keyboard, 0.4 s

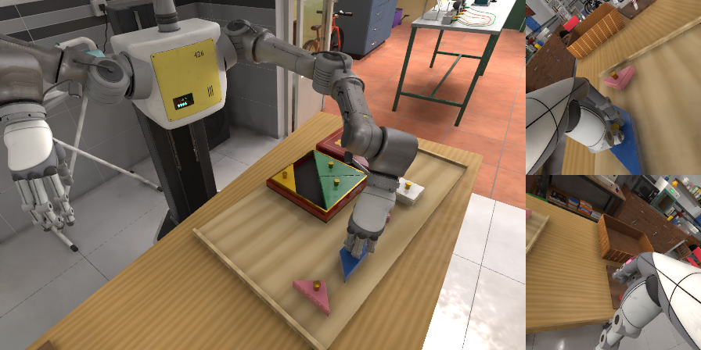R -387 368 408, 0 100 0, 36 0 -93, 104, tips 9 -10 133, 25 112 135, 6 113 135, -11 113 131. L 183 559 421, 0 100 0, 49 0 87, 5, tips 16 -38 134, 26 -59 136, 7 -59 135, -11 -45 65. Camera 609, -3 63 78, 100 5 0

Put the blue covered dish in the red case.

L> a1 r14 w2 x5 thumb -1 0 0
